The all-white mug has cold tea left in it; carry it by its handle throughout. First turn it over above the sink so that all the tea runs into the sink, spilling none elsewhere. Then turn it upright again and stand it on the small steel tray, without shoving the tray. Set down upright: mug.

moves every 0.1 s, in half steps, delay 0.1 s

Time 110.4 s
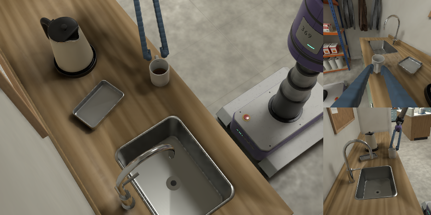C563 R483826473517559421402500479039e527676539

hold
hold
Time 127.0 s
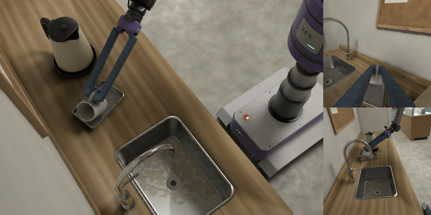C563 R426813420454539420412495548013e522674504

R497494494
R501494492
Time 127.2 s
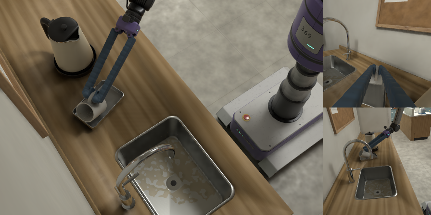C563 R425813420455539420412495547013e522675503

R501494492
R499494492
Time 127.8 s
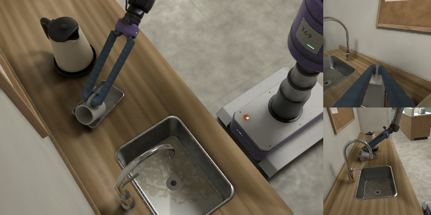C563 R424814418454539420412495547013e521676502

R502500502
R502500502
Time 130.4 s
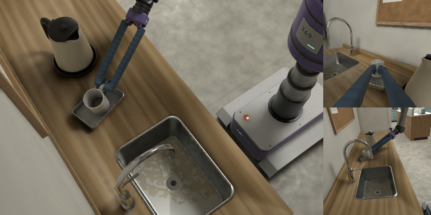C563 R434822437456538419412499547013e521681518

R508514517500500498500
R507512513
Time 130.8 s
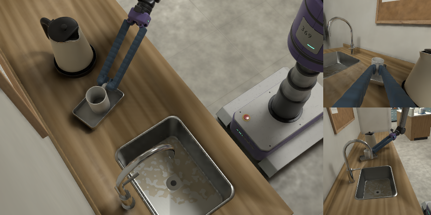C563 R435825440456537418412500547013e520684520

hold
hold
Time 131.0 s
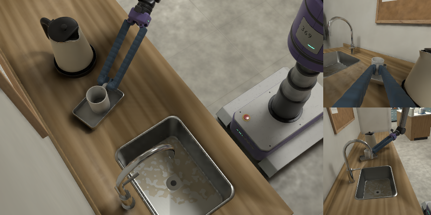C563 R435825440456538418412500547013e520684520

R502496500500500500500
hold
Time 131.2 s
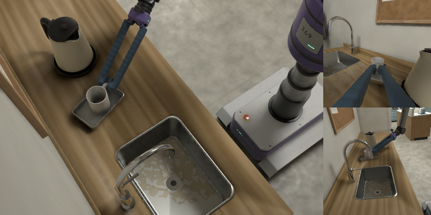C563 R435825440456538418412499547013e520684520

hold
hold
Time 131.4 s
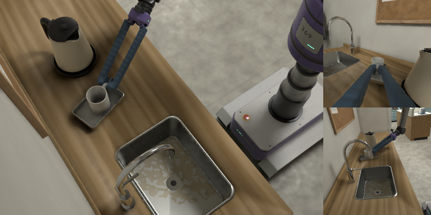C563 R435825440456538418412499547013e520684520

R502496502
hold
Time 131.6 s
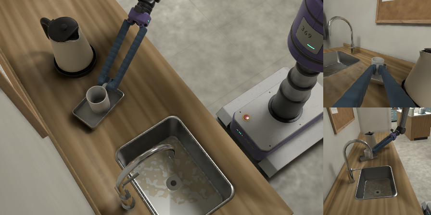C563 R435825440456538419412499547013e520684520

hold
hold
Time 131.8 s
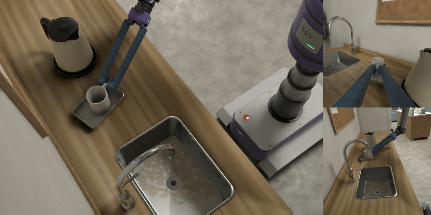C563 R435825440456538418412499547013e520684520

R502496500500500500533
hold
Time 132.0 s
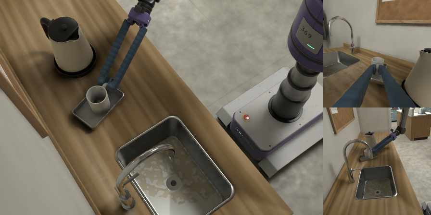C563 R435825440456538418412499547013e520684520

hold
hold
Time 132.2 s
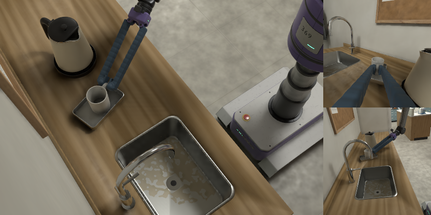C563 R435825440456538418412499547013e520684520

hold
hold
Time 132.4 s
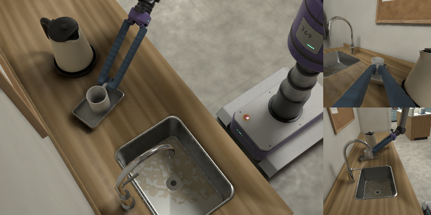C563 R435825440456538418412499547017e520684520

hold
hold
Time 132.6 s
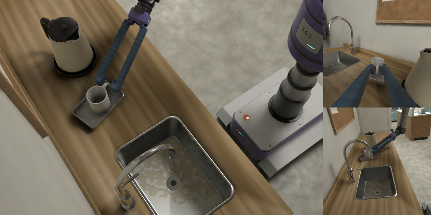C563 R435825440456538418412499547046e520684520

R502496504
R505494512
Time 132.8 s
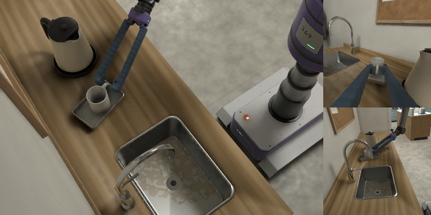C563 R435825440456538418412500547046e520684520

R512488523
R522476540502500498500
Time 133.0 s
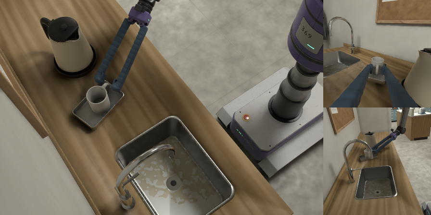C563 R437825442456538418412499547046e521683522

R530462557502500498526
R537450568500500500500
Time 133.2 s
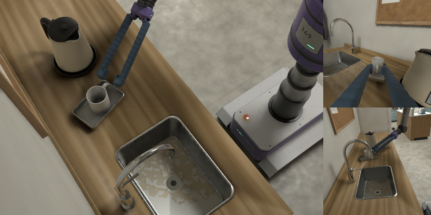C563 R440821448456539419412500548047e523678526

R540444572500500500540
R535444565500498500521
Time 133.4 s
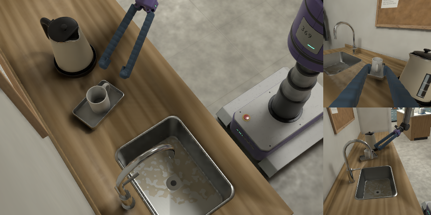C563 R444815456455539420413499549087e527672532

R530450553500496500503
R520466538
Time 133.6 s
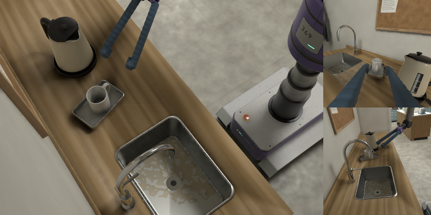C563 R448810462455539419412499548090e530667537

R512478521
R507490507
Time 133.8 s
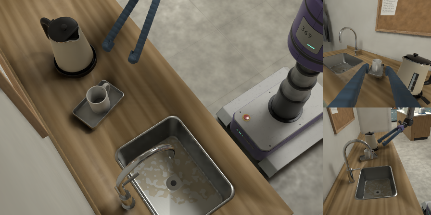C563 R449808465456539419412499548090e531664539

hold
hold
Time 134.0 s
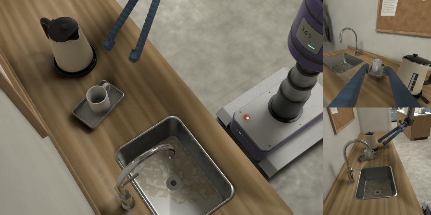C563 R449807465456539419412499547090e532664539

hold
hold
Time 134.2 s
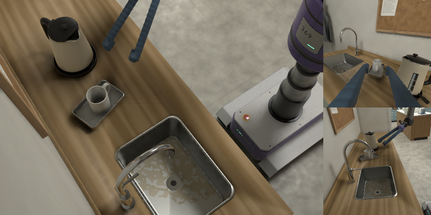C563 R449807465456539419412499547090e532665539

hold
hold
